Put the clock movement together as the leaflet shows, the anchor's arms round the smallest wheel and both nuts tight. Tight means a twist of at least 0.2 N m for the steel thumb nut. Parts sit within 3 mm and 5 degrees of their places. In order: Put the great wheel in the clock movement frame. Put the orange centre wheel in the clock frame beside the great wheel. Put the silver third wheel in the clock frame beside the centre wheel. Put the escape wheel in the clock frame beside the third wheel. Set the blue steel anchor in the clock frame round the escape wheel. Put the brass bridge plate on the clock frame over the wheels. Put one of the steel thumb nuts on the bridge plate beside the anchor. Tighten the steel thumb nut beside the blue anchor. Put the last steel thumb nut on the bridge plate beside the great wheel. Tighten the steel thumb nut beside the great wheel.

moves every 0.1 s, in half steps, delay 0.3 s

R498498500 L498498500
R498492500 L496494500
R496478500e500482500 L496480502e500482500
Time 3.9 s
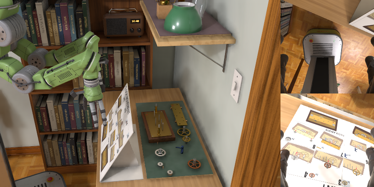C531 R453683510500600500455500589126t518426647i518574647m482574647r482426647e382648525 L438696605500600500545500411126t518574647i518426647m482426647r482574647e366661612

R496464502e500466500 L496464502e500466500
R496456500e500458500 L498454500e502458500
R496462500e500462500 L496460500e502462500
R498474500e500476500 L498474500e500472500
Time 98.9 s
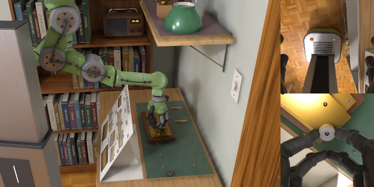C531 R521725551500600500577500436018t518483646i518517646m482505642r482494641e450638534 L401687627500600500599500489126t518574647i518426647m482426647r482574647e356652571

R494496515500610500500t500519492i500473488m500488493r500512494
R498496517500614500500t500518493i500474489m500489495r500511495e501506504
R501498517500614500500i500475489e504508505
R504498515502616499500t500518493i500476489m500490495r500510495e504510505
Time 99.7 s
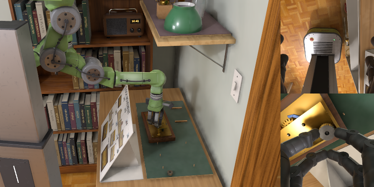C531 R520725557500600500444500417019t518483647i518517646m482506642r482494642e449642535 L401687627500600500599500489126t518574647i518426647m482426647r482574647e356652571

R514498502500614500500m500494497r500506497
R514498499500614500500t500514494i500481492m500495497r500505497
R515498496500614500500t500513495i500482493r500504498
R514498492500614500500i500483493m500496498
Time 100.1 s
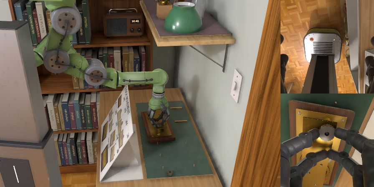C531 R524725559500600500401500486019t518483647i518517647m482506643r482494643e452645536 L401687627500600500599500489126t518574647i518426647m482426647r482574647e356652571

R511498489500614500500i500482493m500495498r500505498e513504500
R510498487500614500500e512502499
R508498484500614500500
R504498482500614500500
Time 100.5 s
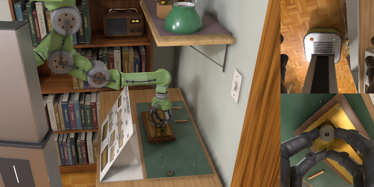C531 R527725558500600500423500564019t518483647i518518647m482506643r482494642e455647536 L401688627500600500599500489126t518574647i518426647m482426647r482574647e356652571

R501498482500614500500
R497498480500614500500
R492498481500614500500
R491498482500614500500
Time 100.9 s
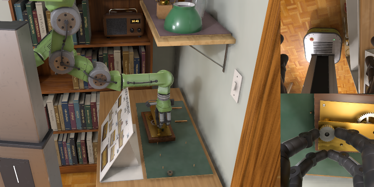C531 R529725555500600500497500600019t518483647i518518647m482506643r482494642e455649536 L401687627500600500599500489126t518574647i518426647m482426647r482574647e356653571

R488498484500612500500
R485498487500612500500e486506495
R484498489500604500500e488504497
R485498494500586500500
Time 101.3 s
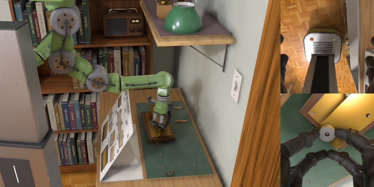C531 R528725551500600500572500570019t518483647i518518647m482506643r482494642e453652534 L401687627500600500599500489126t518574647i518426647m482426647r482574647e356653571

R489498496500558500500t500507498i500491497m500497499r500502499
R493498498500528500500t499500500i500499500m500499500r500501500
Rt500499500i500501500m500501500r500499500
Rt500498500i500501500m500502500r500498500
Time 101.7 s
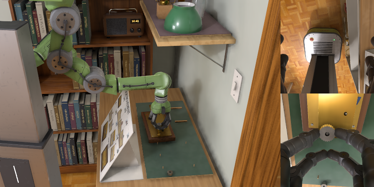C531 R525725550500600500599500514019t518483647i518518647m482506643r482494642e450653534 L401687627500600500599500489126t518574647i518426647m482426647r482574647e356653571

Rt501498500i500502500m500503500r500498500
Rt500497500i500502500m500503500r500497500
Rt500496500i500505500m500510502r500490502
Rt500497499i500503499m500511502r500489502
Rm500511503r500489503
